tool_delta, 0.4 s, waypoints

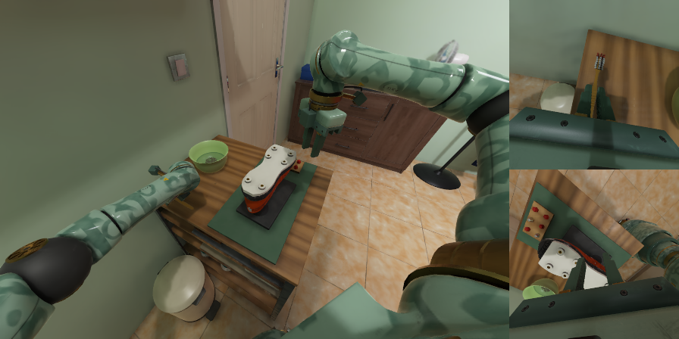R 155 276 385, -1 100 0, 36 0 -93, 32. L -316 513 410, -54 79 31, 50 1 86, 11. Base. Head -26 43. Camera 553, 0 68 74, 100 0 0

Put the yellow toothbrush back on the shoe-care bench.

R500500500 L492501510499500500489 B500500500
